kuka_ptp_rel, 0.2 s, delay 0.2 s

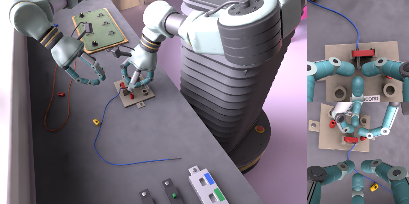R joints 68 36 -63 68 -116 120 126, 525 -190 96, -32 51 -80, 74 66 13, 13, tips 0 -15 147, 12 7 147, -12 7 146. L joints 82 -1 -108 104 -158 85 6, 450 -138 31, 43 -23 -87, 0 -97 26, 13, tips 0 15 133, 13 -7 133, -12 -7 133. Torso joints 301. Base. Camera 753 303 527, -44 -50 -74, -68 73 -8

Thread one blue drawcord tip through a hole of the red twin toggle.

R: PTP_REL {A1 -0.16, A2 0.56, A3 0.91, A4 0.61, A5 0.36, A6 -0.80, A7 -0.25}
L: PTP_REL {A1 -0.06, A2 -0.10, A3 -0.35, A4 -0.39, A5 0.10, A6 -0.55, A7 0.23}
L: GRIP(12.9)
